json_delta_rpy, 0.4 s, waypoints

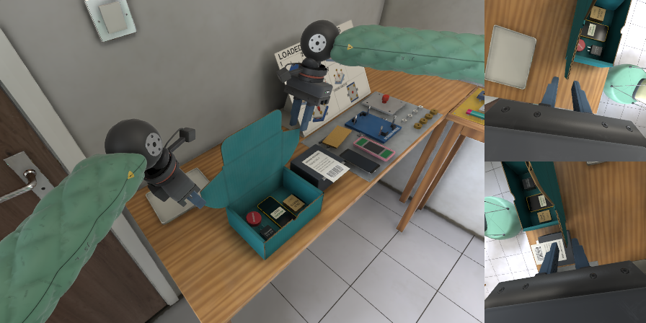R 934 -142 204, -6 27 -96, 98 19 -1, 26. L 869 193 177, 6 -34 -94, -98 -19 0, 26. Base. Camera 462 251 639, 67 -30 -68, -48 -87 -9

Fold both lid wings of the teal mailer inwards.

{"right": {"position": {"x": -0.8, "y": 6.0, "z": -16.2}, "rotation": {"roll": 0.1, "pitch": 0.0, "yaw": -0.5}}, "left": {"position": {"x": 2.2, "y": -12.0, "z": -8.2}, "rotation": {"roll": -0.2, "pitch": 0.2, "yaw": 0.0}}, "base": {"forward": 0.3, "left": 0.0, "turn_left": 0.0}}
